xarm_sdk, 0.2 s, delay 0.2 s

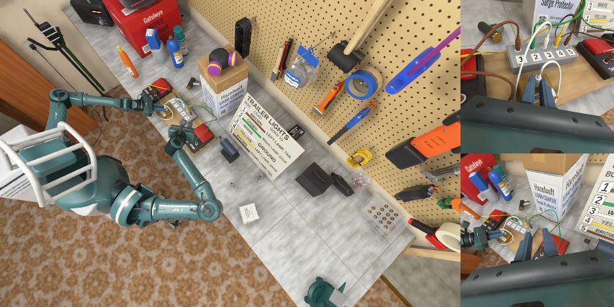R 485 -172 277, 77 30 -57, 35 -94 -2, 22. L 561 101 66, 57 -64 -52, -75 -67 -1, 10. Base. Camera 163 -601 1274, 28 16 -95, 51 -86 0
right.set_servo_cartesian([484.5, -171.8, 276.9, -177.9, -55.5, 18.6])
right.set_gripper_position(167)
left.set_servo_cartesian([561.1, 100.9, 66.2, -179.2, -58.8, -48.9])
left.set_gripper_position(80)
base.move(0.0, 0.0, 0.0)

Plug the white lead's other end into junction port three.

right.set_servo_cartesian([486.6, -171.9, 275.9, -177.8, -55.3, 18.5])
left.set_servo_cartesian([561.9, 101.5, 64.3, -179.0, -58.0, -49.0])
left.set_gripper_position(0)
base.move(0.1, -0.2, 0.0)
